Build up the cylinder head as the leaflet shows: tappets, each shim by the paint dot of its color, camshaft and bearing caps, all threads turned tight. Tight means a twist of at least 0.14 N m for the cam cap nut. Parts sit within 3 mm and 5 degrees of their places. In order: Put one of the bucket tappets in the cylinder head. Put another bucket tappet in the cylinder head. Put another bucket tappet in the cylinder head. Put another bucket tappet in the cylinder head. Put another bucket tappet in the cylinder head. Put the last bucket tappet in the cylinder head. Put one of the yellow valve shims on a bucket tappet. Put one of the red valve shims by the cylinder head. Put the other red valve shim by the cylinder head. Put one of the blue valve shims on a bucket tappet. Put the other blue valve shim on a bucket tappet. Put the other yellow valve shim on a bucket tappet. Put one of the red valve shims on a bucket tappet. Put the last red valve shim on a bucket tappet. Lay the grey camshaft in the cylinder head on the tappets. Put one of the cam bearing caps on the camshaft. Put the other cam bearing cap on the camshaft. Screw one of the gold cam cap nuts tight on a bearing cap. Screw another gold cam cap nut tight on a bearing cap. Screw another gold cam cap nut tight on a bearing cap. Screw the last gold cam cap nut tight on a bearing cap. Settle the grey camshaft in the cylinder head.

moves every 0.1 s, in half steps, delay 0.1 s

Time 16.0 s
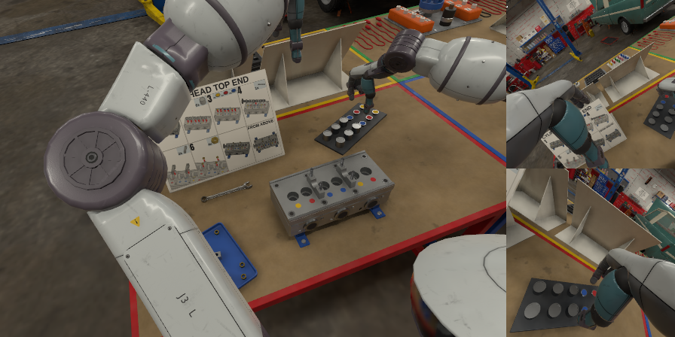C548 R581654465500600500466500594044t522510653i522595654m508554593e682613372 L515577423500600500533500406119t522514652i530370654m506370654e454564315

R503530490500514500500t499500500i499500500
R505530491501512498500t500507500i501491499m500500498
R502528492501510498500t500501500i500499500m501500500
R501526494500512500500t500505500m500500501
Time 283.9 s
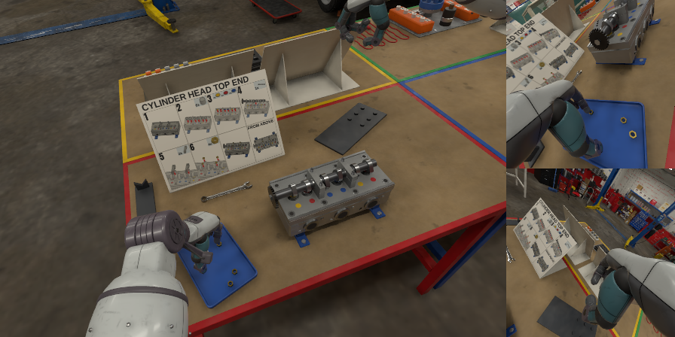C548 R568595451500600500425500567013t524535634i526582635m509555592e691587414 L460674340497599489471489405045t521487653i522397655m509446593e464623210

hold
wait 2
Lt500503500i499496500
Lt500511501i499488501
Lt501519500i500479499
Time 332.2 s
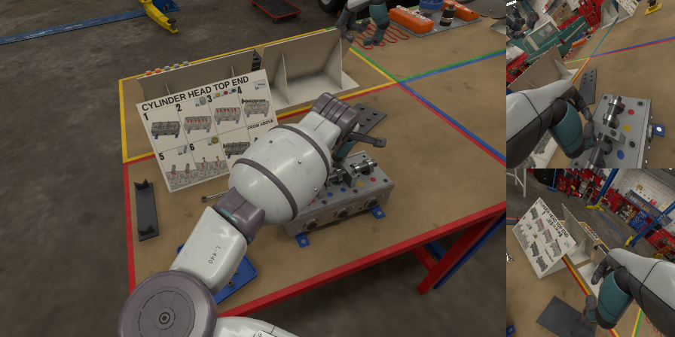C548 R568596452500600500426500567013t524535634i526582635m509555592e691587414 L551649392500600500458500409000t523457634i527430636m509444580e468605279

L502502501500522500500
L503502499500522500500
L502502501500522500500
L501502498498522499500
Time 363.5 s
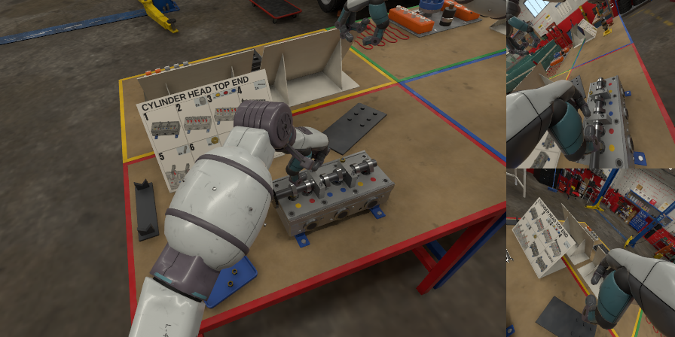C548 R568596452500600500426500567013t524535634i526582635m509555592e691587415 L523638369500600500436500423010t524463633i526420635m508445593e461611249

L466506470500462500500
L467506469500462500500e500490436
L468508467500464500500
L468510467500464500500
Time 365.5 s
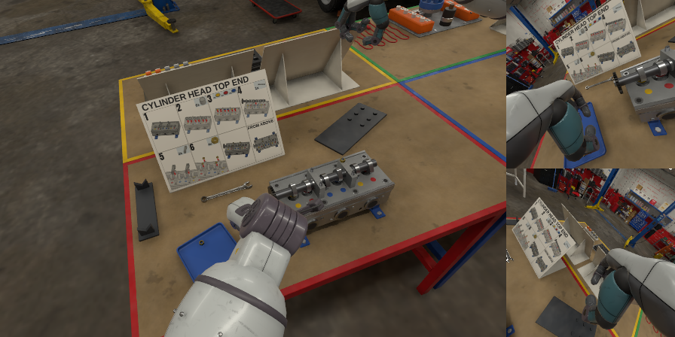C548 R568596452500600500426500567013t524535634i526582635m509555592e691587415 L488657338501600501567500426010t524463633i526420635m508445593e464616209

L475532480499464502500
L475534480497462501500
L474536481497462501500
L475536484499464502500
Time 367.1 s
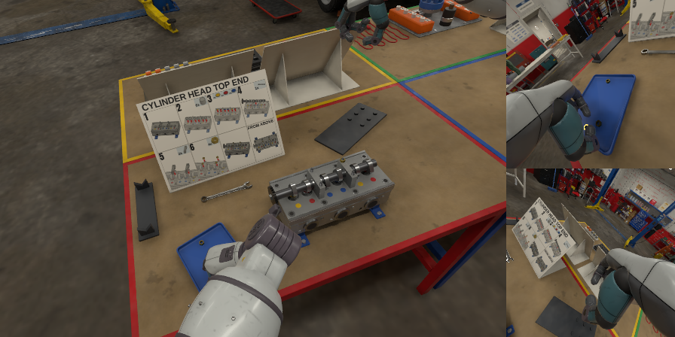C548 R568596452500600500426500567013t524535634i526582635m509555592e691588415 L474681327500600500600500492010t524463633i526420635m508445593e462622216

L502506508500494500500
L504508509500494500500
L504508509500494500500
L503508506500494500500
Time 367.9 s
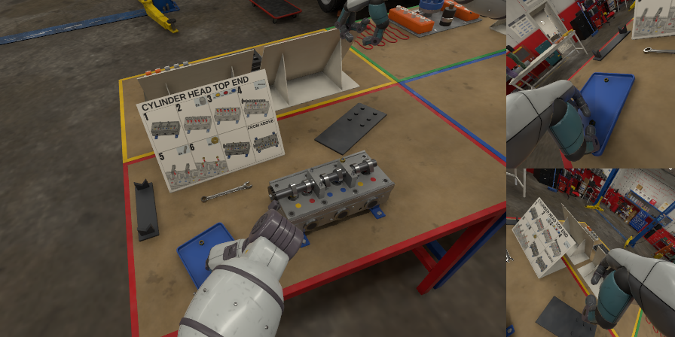C548 R568596452500600500426500567013t524535634i526582635m509555592e691588415 L475685330500600501600500500010t524463633i526420635m508445593e461623222

L500506500
L501506498
L500506500
L500506500
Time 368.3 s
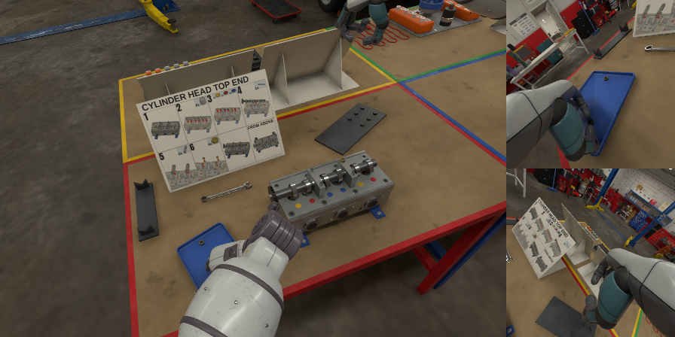C548 R568596452500600500426500567013t524535634i526582635m509555592e691588415 L474686330500600501600500501010t524463633i526420635m508445593e461623222

L500500500
hold
Li499499500
hold
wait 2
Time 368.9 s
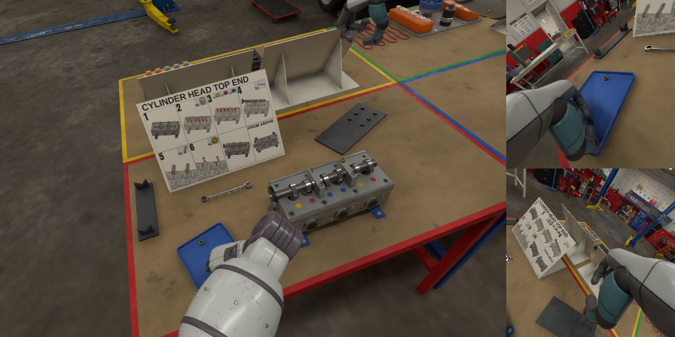C548 R568596452500600500426500567013t524535634i526582635m509555592e691588415 L475686330500600501600500501011t524464633i526420635m508445593e461623222

hold
hold
L502502501
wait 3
Lt500497500i500503500
Lt500495500i501505500
hold
Li501504500
Lt500498500i500504501
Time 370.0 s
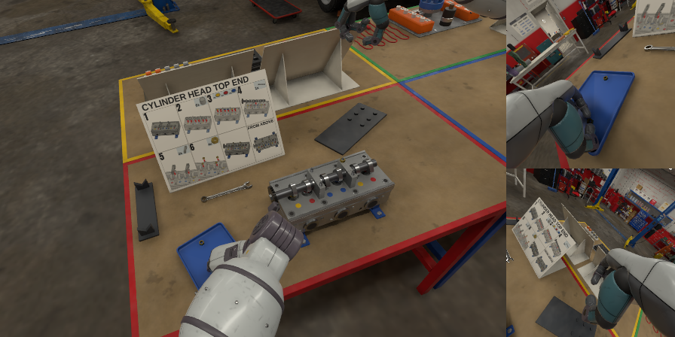C548 R568596452500600500426500567013t524535634i526582635m509555592e691588415 L475686330500600501600500501005t524460633i527424635m508445593e461623222

Lt500498500i500504501
Lt500497500i500504501
Lt500496500i501505500
Lt500500499i500501500
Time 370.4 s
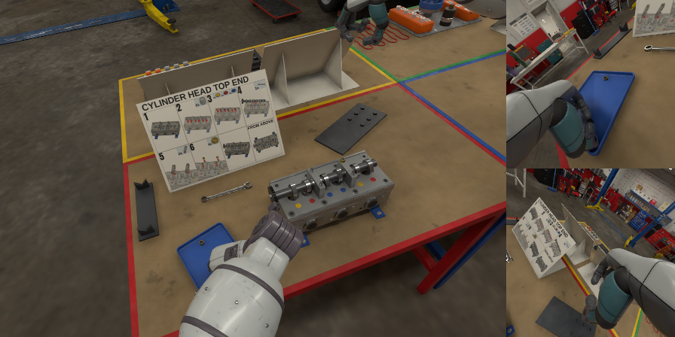C548 R568596452500600500426500567013t524535634i526582635m509555592e691588415 L475686330500600501600500501000t524457634i527428636m508445593e461623222

Lt500499498i500502498m500500498
Lt500498498i500502498m501501496
Lt500496499i500503499
L500492500m500500496
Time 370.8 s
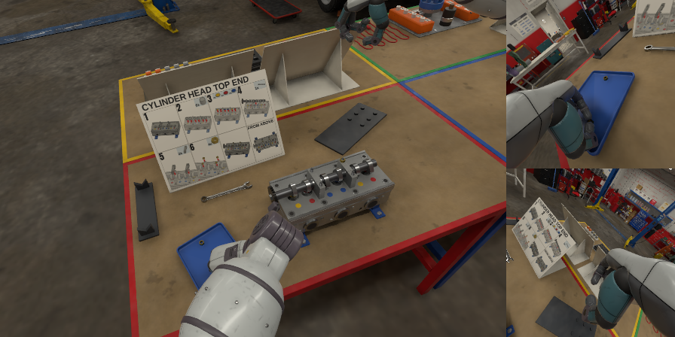C548 R568596452500600500426500567013t524535634i526582635m509555592e691588415 L475686330500600501600500501000t524457632i527429635m508446591e461623222

L501478503m500500496
L506460506500508500500i501504498m500500496
L516446513500518500500t501496499i501505498m500500496
L522442519500522500500
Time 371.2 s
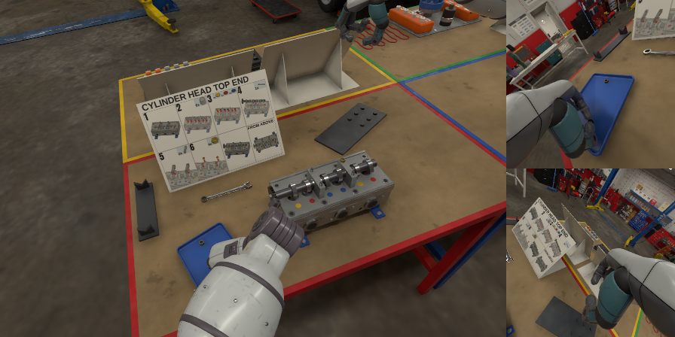C548 R568596452500600500426500567013t524535634i526582635m509555592e691588415 L476680331500600501600500496000t524456633i527429636m509446585e461621222

L524448522500522500500t501496498m500500496e500478509
L528454524500522500500e499478511
L534452525500524500500e499476515
L545448531498528499500m500499498
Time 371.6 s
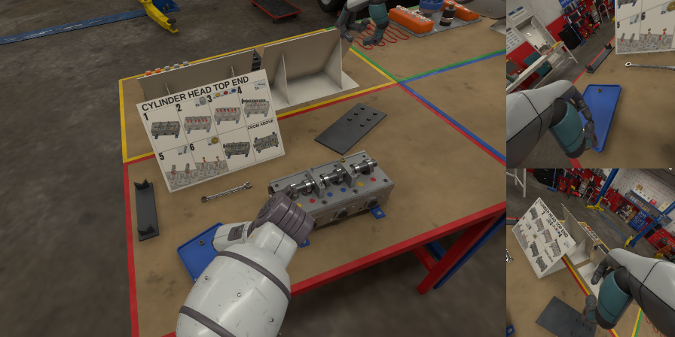C548 R568596452500600500426500567013t524535634i526582635m509555592e691588415 L482669336500600500598500479000t524457633i527429636m509446581e461616225

L556446539498534499500
L563444543500536500500
L568446543501536498500e501468539
L568448543501536498500
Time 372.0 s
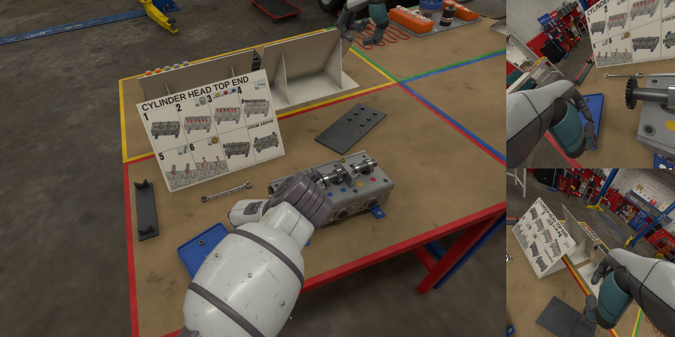C548 R568596452500600500426500567013t524535634i526582635m509555592e691588415 L492658343499600500591500458000t524457633i527429636m509445579e461613231

L568450543501536498500
L569452544501536498500
L571454545501536498500e506472551
L571458545501534498500e508470552
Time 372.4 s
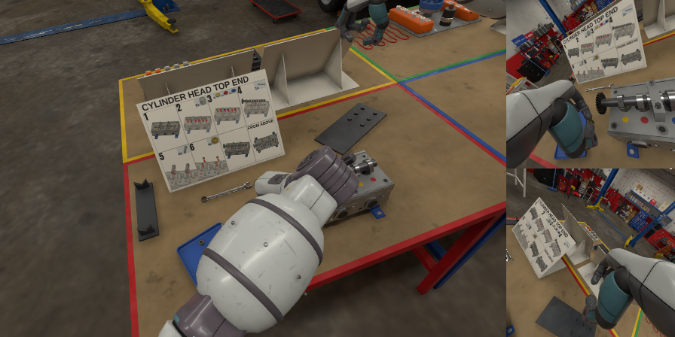C548 R568596452500600500426500567013t524535634i526582635m509555592e691587415 L508647353500600499576500435000t524457633i527429636m509445579e461606241

L570462547501534498500e509476555
L567470545501532498500e506486551
L557484542501528498500e507492547
L548500537501524498500e507498542
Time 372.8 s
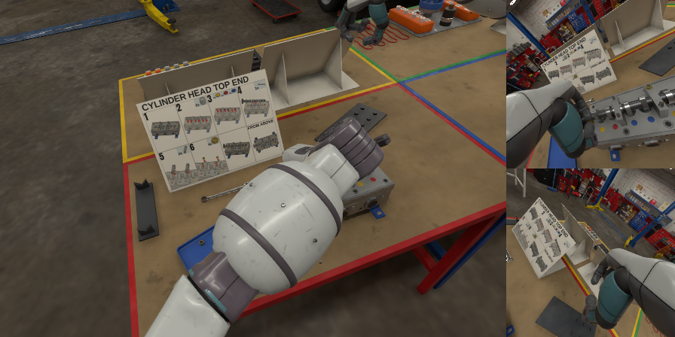C548 R568596452500600500426500567013t524535634i526582635m509555592e691587415 L523639363499600499557500418000t524457633i527429636m509445579e463601254

L540512535501522498500e505504537
L530526528501516498500
L518534517
L510530507
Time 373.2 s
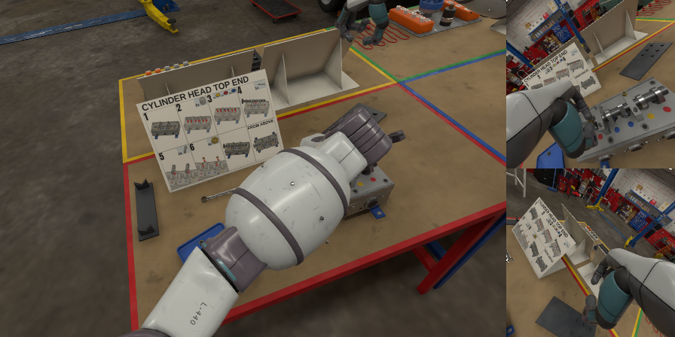C548 R568596452500600500426500567013t524535634i526582635m509555592e691587415 L532641370500600499543499410000t524457633i527429636m509445579e464601263

L503514504
hold
hold
hold
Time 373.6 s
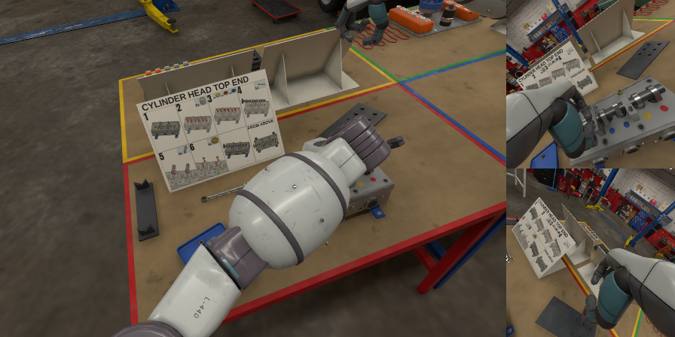C548 R568596452500600500426500567013t524535634i526582635m509555592e691587415 L533645372500600499543500410000t524457633i527429636m509445579e464603264

L501502498
L501504498
L499506497502500501500
L500508500
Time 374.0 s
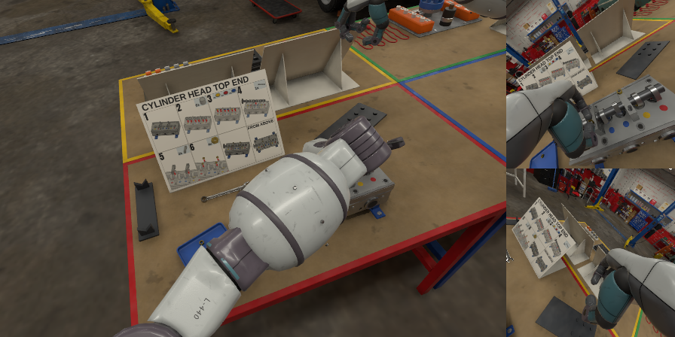C548 R568596452500600500426500567013t524535634i526582635m509555592e691587415 L533645371500600500543500410000t524457633i527429636m509445579e464603264

L500508500
L500506500
L500506500
L500506500
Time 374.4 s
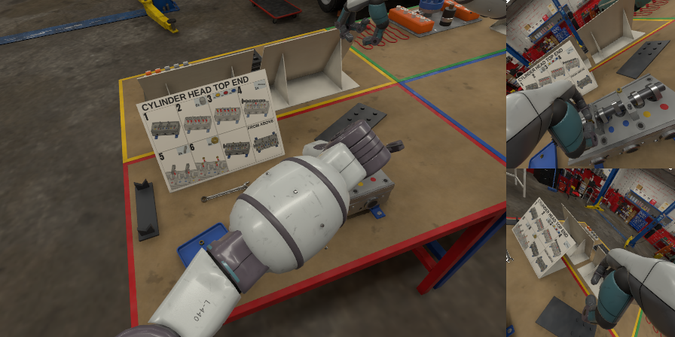C548 R568596452500600500426500567013t524535634i526582635m509555592e691587415 L533647371500600500543501410000t524457633i527429636m509445579e464604264

L501506498
L501506498
L500500500
hold
hold
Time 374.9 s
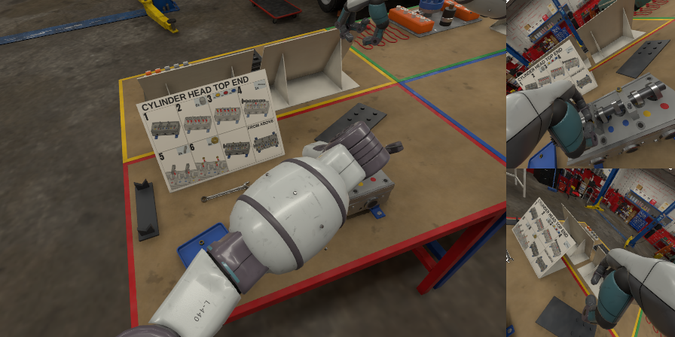C548 R568596452500600500426500567013t524535634i526582635m509555592e691587415 L533648371500600500543500410000t524456633i527429636m509445579e464605264

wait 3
L503500499500532500500
L503500499498566499500
L500500500499578497500e487532448
L500500500501580498500
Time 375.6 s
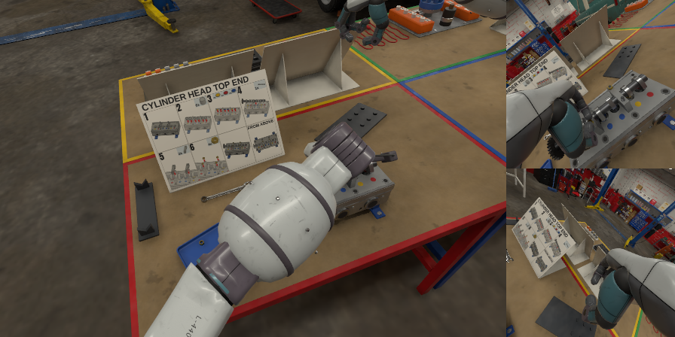C548 R568596452500600500426500567013t524535634i526582635m509555592e691587415 L533648372500600499506499400000t524456633i527429636m509445579e462610257

L502500501501580498500
L502500501501574498500
L500500500502546496500t501497499i501506496m500499499
L500500500501516498500
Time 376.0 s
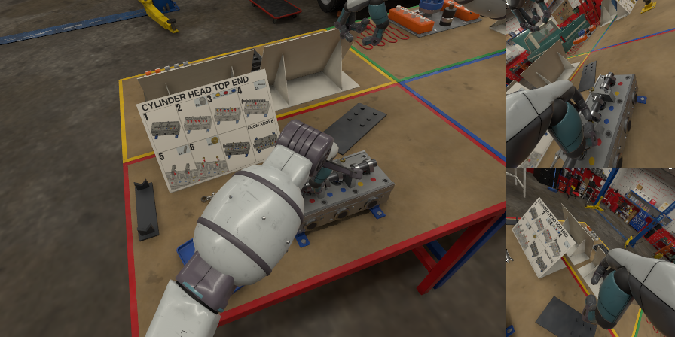C548 R568596452500600500426500567013t524535634i526582635m509555592e691587415 L534648372499600500459500409000t524456633i527429636m509445579e461615255

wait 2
Lt501497499i501504498
Lt500499500i500501500
Lt500501500i500499500
hold
Lt500502500i500499500
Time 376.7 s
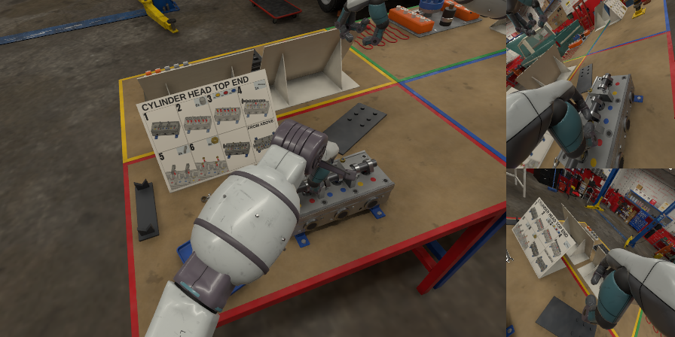C548 R568596452500600500426500567013t524535634i526582635m509555592e691587415 L534648372500600500456500410001t524457633i527428636m509444578e461616255

Lt500502500i500498500
Lt500504500i499496500
Li499495500m500501503
Lt500502500m500502508
Lm500502509
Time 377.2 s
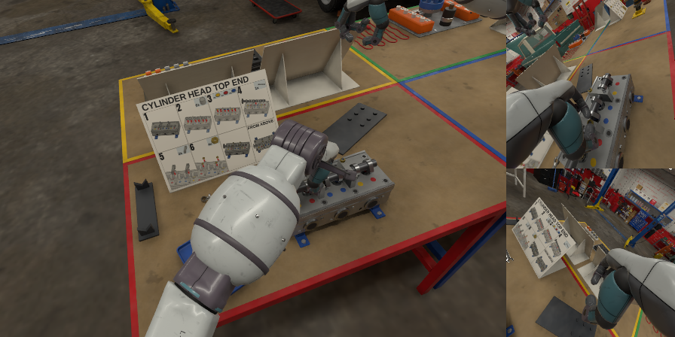C548 R568596452500600500426500567013t524535634i526582635m509555592e691587415 L534648372500600500456500410006t524461633i526424636m509445580e461616255

L500502500m500501509
L497504501m500500507
L496508503
L496508503
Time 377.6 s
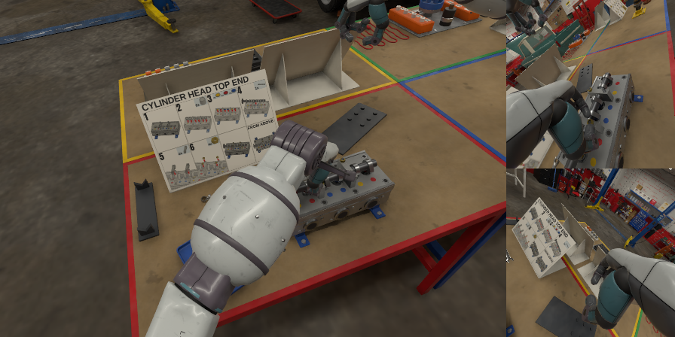C548 R568596452500600500426500567013t524535634i526582635m509555592e691587415 L533648372500600500456500410006t524461633i526422636m509446591e461616255

L499506502e499498497
L500504500e501492498
L500504500e499498497
L500506500
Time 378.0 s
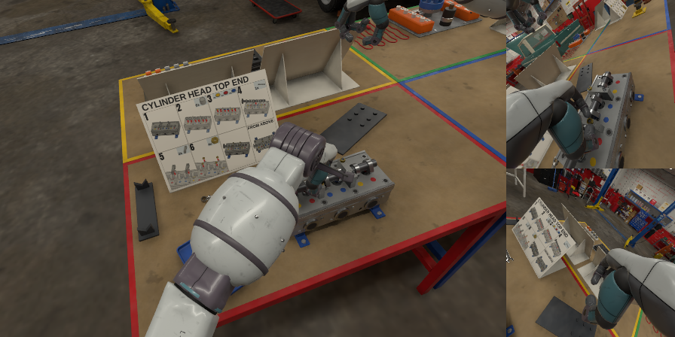C548 R568596452500600500426500567013t524535634i526582635m509555592e691587415 L533649372500600500456500410007t524461633i526422636m509446592e461616254

L500506500
L500500500
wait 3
Lm500500501
hold
L500498500
L500496500
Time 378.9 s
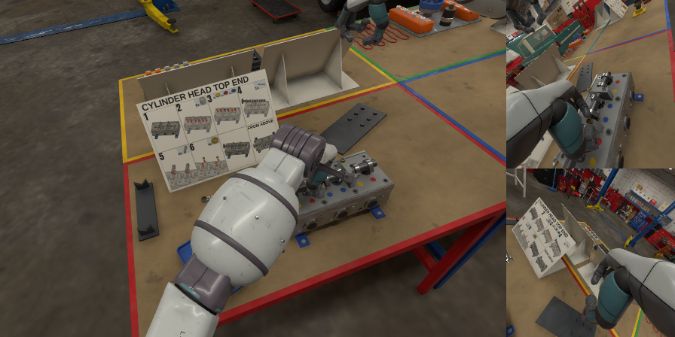C548 R568596452500600500426500567013t524535634i526582635m509555592e691587415 L533650372500600500456500410006t524461633i526423636m509446593e461616254

L496494495
L492496482
L495500475
L514500478i500501499
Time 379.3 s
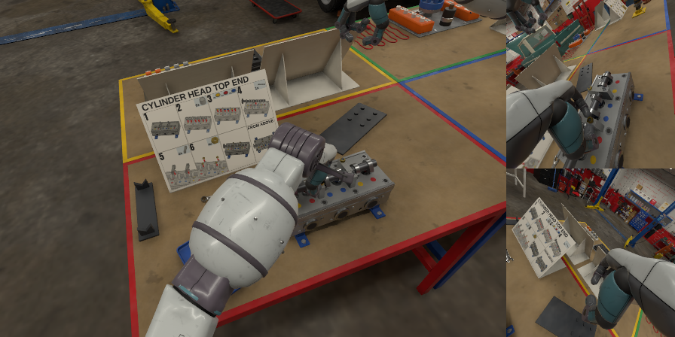C548 R568596453500600500426500567013t524535634i526582635m509555592e691587415 L532649370500600500456500410008t524461633i526420637m509446593e460616251

L527502492i501505498
L529502518i501507497
L515500535i500503499
L494500536i500501500e503496524
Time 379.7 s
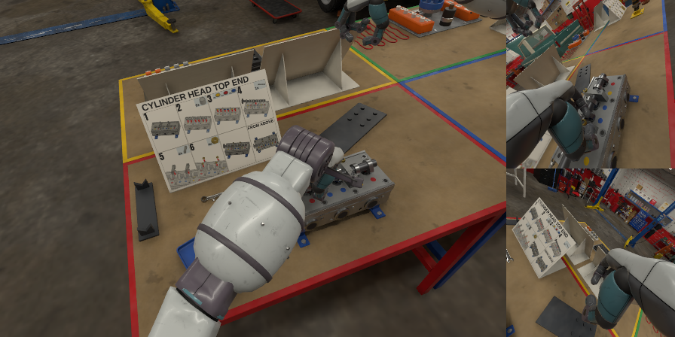C548 R568595452500600500425500567013t524535634i526582635m509555592e691587415 L537649371500600500456500410006t524461633i526423635m509446593e461616257

L474502527i500499501e500498504
L463502519
L459504509t495494498
L465506488t496494498
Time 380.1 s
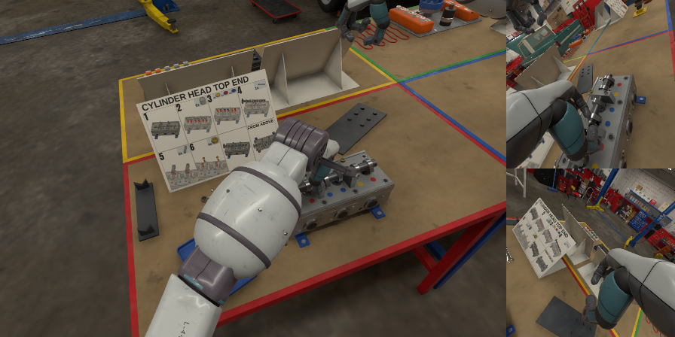C548 R568595452500600500425500567013t524535634i526582635m509555592e691588415 L532648375500600500457500410008t525463634i527423635m509446593e461616257

L483502468t499498500
L508498464
L528496470t501501501
L537500481t501501500e500492500
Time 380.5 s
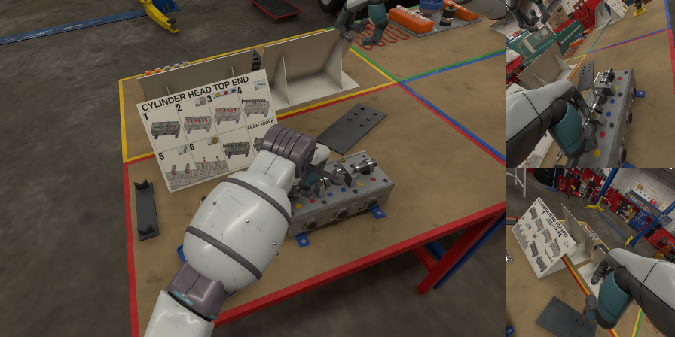C548 R568596452500600500426500567013t524535634i526582635m509555592e691588415 L530649370500600501457501410007t523460633i526419637m509446593e460617251

L542502493498502499500i501507497e503488515
L533500515i501508497
L514500533i500503499
L493504535i500500501
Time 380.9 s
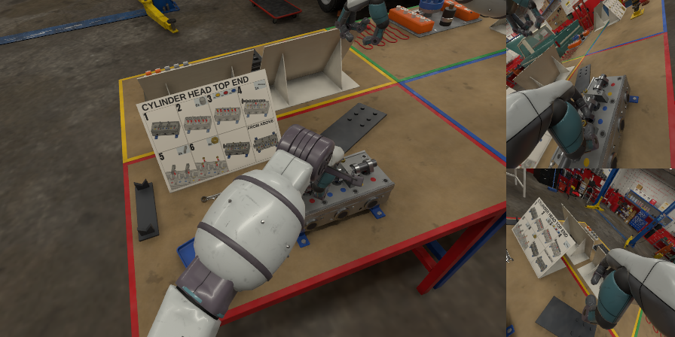C548 R568595452500600500426500567013t524535634i526582635m509555592e691587415 L537649370500600500456500410006t524461633i526423635m509446593e461615254

L473502529i500499500
L463500519i500499500
L459504509t495495499
L465506488t496494498
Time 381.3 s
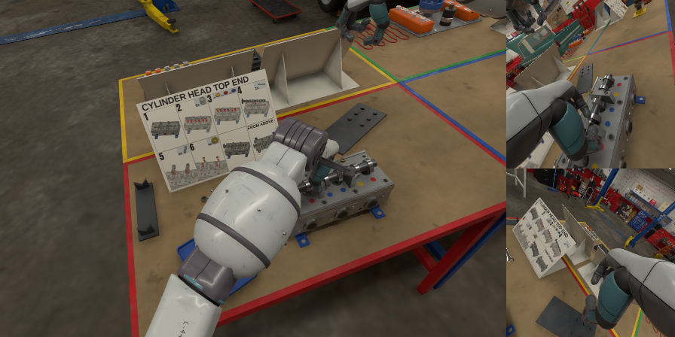C548 R568595452500600500425500567013t524535634i526582635m509555592e691587415 L533648375500600500456500410010t527465634i526423635m509446593e461616257

L483502468t499498499
L508496464e496492466
L528496470t501501500
L537498481
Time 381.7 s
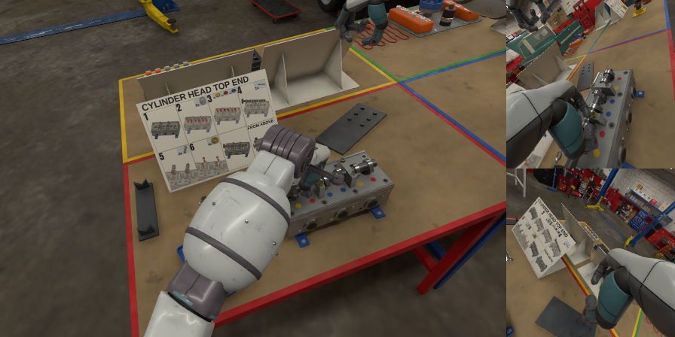C548 R568596452500600500426500567013t524535634i526582635m509555592e691587415 L529649370500600500456501410006t523460633i526422636m509446593e460617251

L542504493i501506498
L533504515i501508498
L514502533i500502499
L493502535
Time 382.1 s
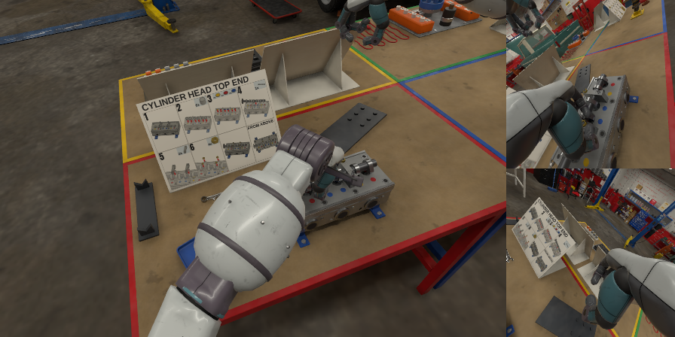C548 R568596452500600500426500567013t524535634i526582635m509555592e691587415 L537649370500600500456500410006t524461633i526423635m509446593e461616254

L474502527i500499500
L463500519
L457502509t494496499e499500486
L463504489t494494499e496498466
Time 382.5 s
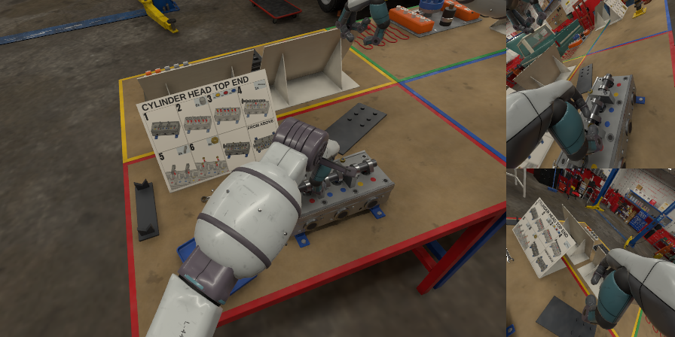C548 R568595452500600500426500567013t524535634i526582635m509555592e691587415 L533648375500600500456500410010t528465634i526423635m509446593e461617257

L482502470t499498500
L508498464
L528498470
L537500481i500501500
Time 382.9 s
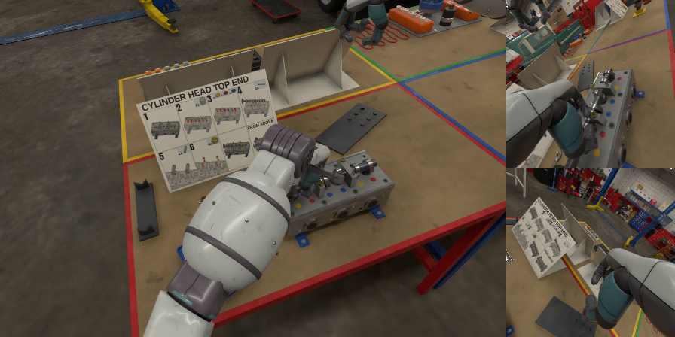C548 R568596452500600500426500567013t524535634i526582635m509555592e691587415 L529649370500600500456500410006t523460633i526422635m509446593e460617251

L542504493i501506498
L533502515t500501500i501508498
L516500534i500503499
L493502535i500500501
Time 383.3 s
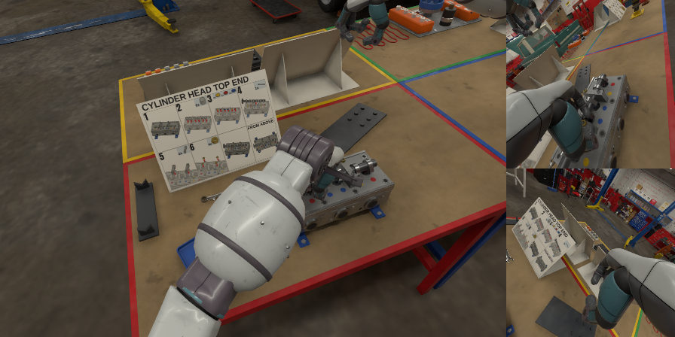C548 R568596452500600500426500567013t524535634i526582635m509555592e691587415 L537649370500600500456500410006t524460633i526423635m509446593e461616255

L474502527i500499501e501498507
L462500520i500499500
L457502509t494495499
L464504487t495494498
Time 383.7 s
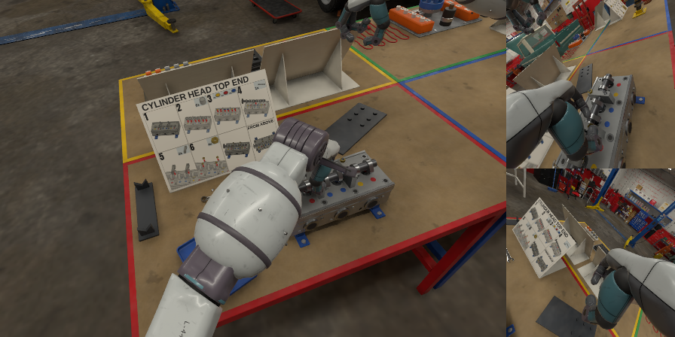C548 R568595452500600500426500567013t524535634i526582635m509555592e691588415 L533648375500600500456500410010t527465635i526423636m509446593e461616257

L481504467t499498499
L507498465t501500500
L527496471
L537498481
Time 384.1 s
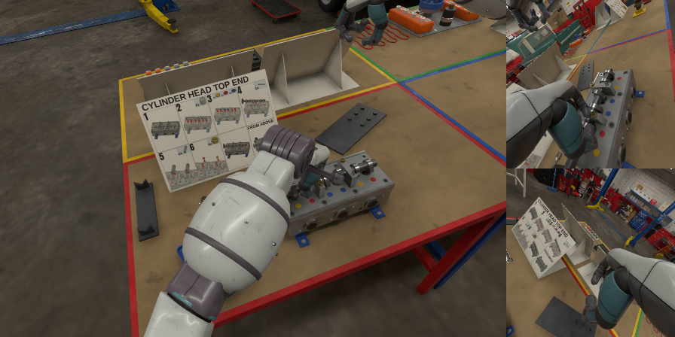C548 R568596452500600500426500567013t524535634i526582635m509555592e691588415 L530649370500600501457501410007t524460633i526419636m509446593e460617251

L542504493i501506498e503486515
L533504515i501508498e505486532
L516498534i500503499e504496539
L493500535i500500501e504502530
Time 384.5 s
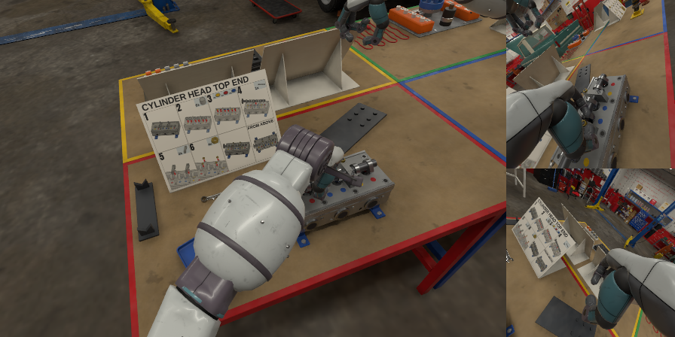C548 R568595452500600500426500567013t524535634i526582635m509555592e691587415 L537649371500600500456500410005t524461633i526424635m509446593e461615257

L474502527i500499501
L460502519
L454504509
L453504490t488497499
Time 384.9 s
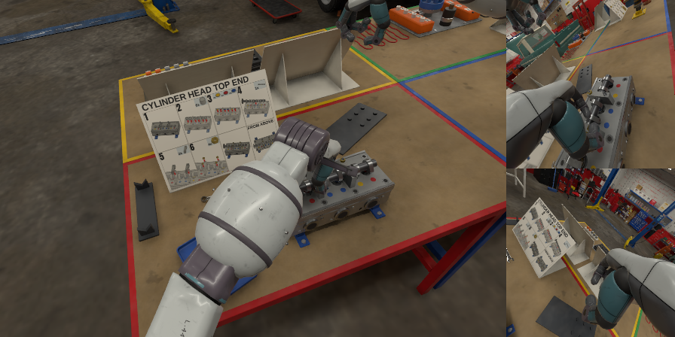C548 R569595452500600500426500567013t524535634i526582635m509555592e691587415 L535648374500600500456500410008t535463634i526423636m509446593e461616258

L471506473t491496498
L505502466t498499499
L530496470
L540496481t501501500e501492503
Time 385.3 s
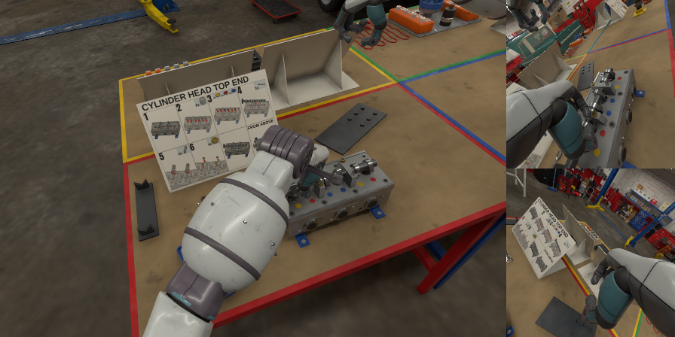C548 R567596453500600500425500567013t524535634i526582635m509555592e691587415 L529649370501600500456500410006t523460633i526422636m509446593e460618251

L542504493i501506498e501490514
L533504515i501507497e504492531
L514500533
L493500535i500500499
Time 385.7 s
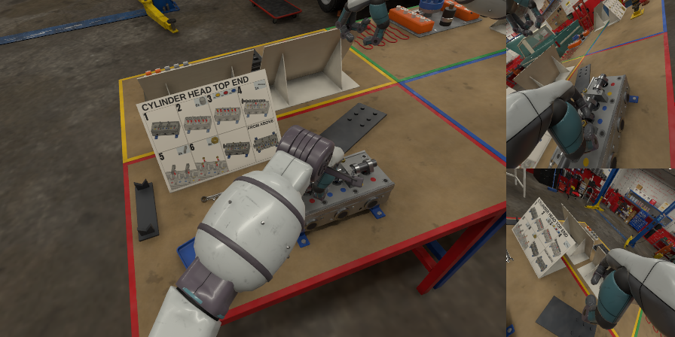C548 R568596452500600500426500567013t524535634i526582635m509555592e691587415 L537649370500600500456500410006t524461633i526423635m509446593e461616254

L474502527i500499500
L462500520t498497500i500499501
L459502509t495494498
L466504486t497494498
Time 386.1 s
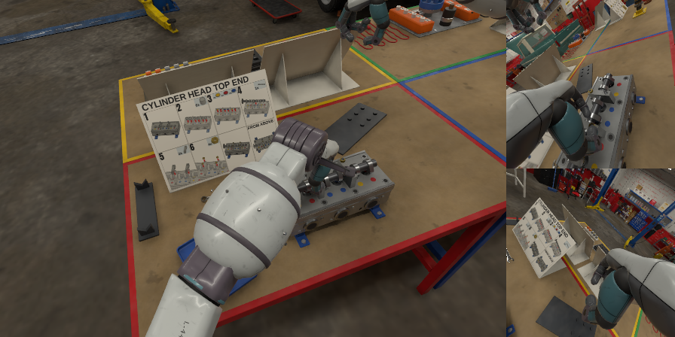C548 R568595452500600500425500567013t524535634i526582635m509555592e691587415 L532648375500600500456500410009t525463634i526423635m509446593e461617257

L481502467t499498499
L508498464e496494466
L524496477
L525498504t501501500
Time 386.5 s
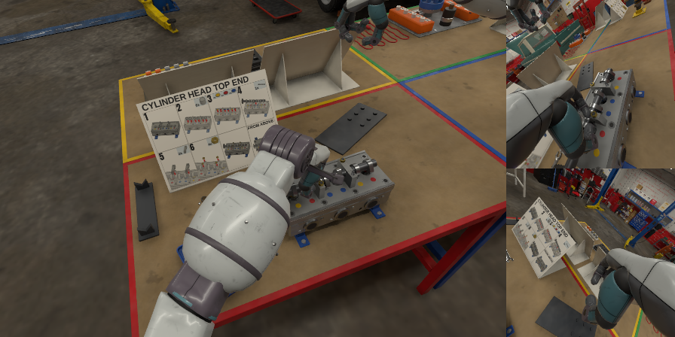C548 R568596452500600500426500567013t524535634i526582635m509555592e691587415 L529649370501600500456501410006t523460633i526421636m509446593e460617251

L520502518i501505498
L509502512i501504498
Li500501499
hold
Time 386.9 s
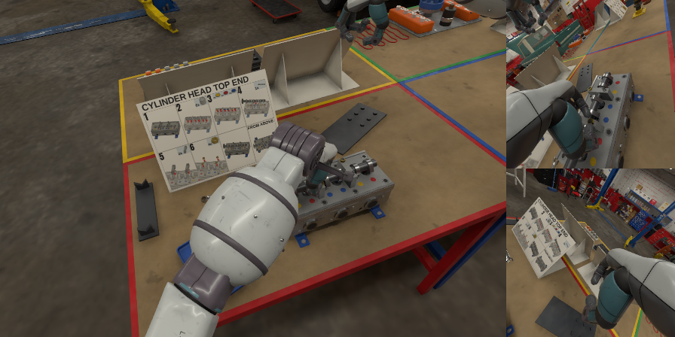C548 R568596453500600500426500567013t524535634i526582635m509555592e691587415 L533649372500600500456500410006t524461633i526423635m509446593e461616254

L500500500
L497502496
L492502485
L496502478
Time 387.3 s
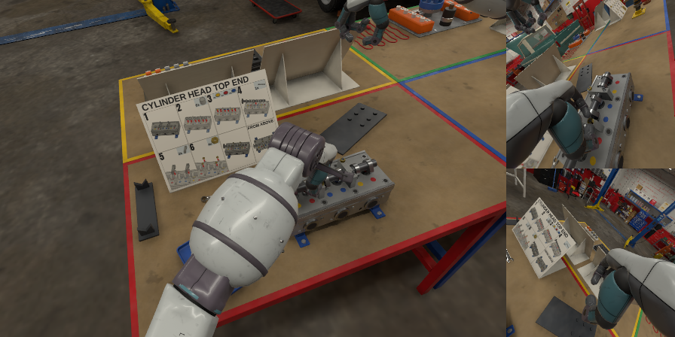C548 R568596452500600500426500567013t524535634i526582635m509555592e691587415 L533649372500600500456500410006t524461633i526423635m509446593e461617254

L513500480i500501500
L527502492
L530502516i501506499
L516502534e505490537
